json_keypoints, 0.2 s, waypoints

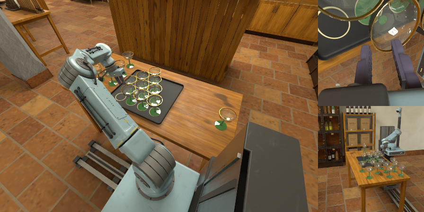R 510 -348 147, -41 2 -91, -91 -1 41, 27. Base. Camera -22 117 707, 31 -57 -76, -88 -48 0
{"arm": {"points": [559.3, -350.6, 256.1, 531.3, -348.2, 137.1, 488.8, -348.7, 156.2]}, "base": [0.0, 0.0, 0.000]}

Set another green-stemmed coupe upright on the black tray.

{"arm": {"points": [527.5, -356.8, 272.0, 499.4, -354.3, 153.0, 456.8, -354.8, 172.2]}}
